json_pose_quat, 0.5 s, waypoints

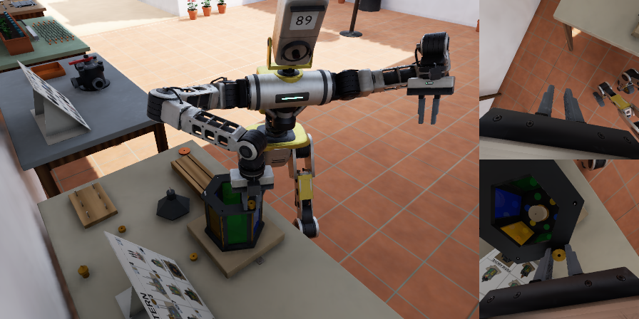R 447 -198 220, 0 0 -100, 0 100 0, 23. L 347 340 388, 39 0 -92, -65 -71 -27, 20. Base. Camera 1064 -307 873, -78 10 -62, 14 99 -1
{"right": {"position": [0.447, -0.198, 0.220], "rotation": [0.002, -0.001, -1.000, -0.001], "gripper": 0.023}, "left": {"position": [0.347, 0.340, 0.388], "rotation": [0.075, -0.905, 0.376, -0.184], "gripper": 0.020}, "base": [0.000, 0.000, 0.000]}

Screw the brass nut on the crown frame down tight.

{"right": {"position": [0.447, -0.198, 0.221], "rotation": [0.002, -0.360, -0.933, -0.002], "gripper": 0.000}}
